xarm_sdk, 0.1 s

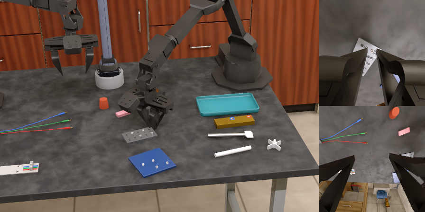R 269 -113 994, 1 -3 -100, -5 100 -3, 66. L 359 99 832, 0 0 -100, 78 62 0, 17. Camera 1692 -71 1690, -85 12 -51, 16 99 -3
right.set_servo_cartesian([269.2, -113.3, 993.9, -178.5, 0.3, -177.3])
right.set_gripper_position(850)
left.set_servo_cartesian([359.4, 99.1, 831.8, -179.9, -0.2, 128.5])
left.set_gripper_position(217)

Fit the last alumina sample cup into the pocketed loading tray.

right.set_servo_cartesian([269.1, -113.2, 993.8, -178.5, 0.3, -177.3])
left.set_servo_cartesian([356.3, 102.4, 859.9, -179.9, 0.7, 128.5])
